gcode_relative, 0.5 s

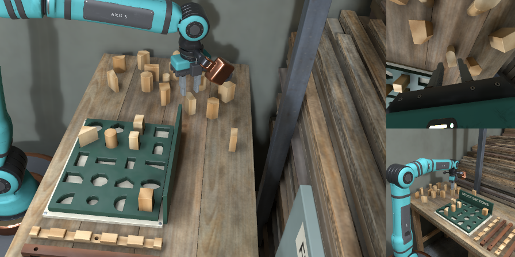R 681 106 88, 0 0 -100, 89 46 0, 34. Camera 695 -863 791, 0 75 -67, 100 3 4

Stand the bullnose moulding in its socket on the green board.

G91 G1 X-0.2 Y0.9 Z-15.1 A0.3 B0.1 C-0.3 S33.9
